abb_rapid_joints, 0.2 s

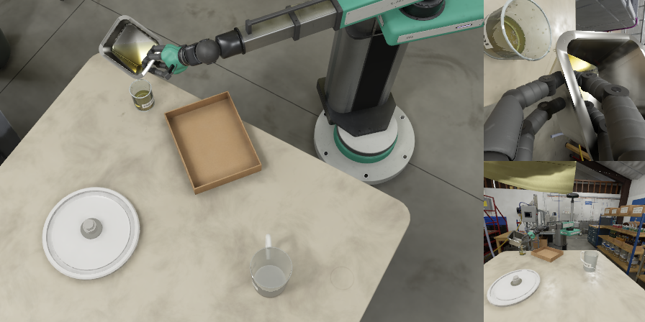R joints 82 113 144 -41 -49 62, 60 -907 1057, -40 -72 -57, -41 -41 81, 0, tips 19 -4 145, 18 9 147, -18 9 146, -18 -6 145. Torso joints 867. Camera 1253 -862 2738, -42 9 -90, 23 97 -1
MoveAbsJ [81.6,113.3,144.2,-41.1,-49.1,62.5], vmax, fine, tool0;
g_MoveTo 0.0;
Set_thumb [18.6,-4.2,145.1];
Set_index [18.4,9.2,146.8];
Set_middle [-18.4,8.9,146.2];
Set_ring [-18.4,-6.0,145.3];
Set_torso [867.2];

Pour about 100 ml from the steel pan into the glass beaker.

MoveAbsJ [81.4,112.5,143.5,-42.0,-49.0,62.9], vmax, fine, tool0;
g_MoveTo 0.1;
Set_thumb [18.5,13.9,134.7];
Set_index [18.4,-20.4,129.4];
Set_middle [-18.4,-17.6,130.6];
Set_ring [-18.4,19.4,131.0];
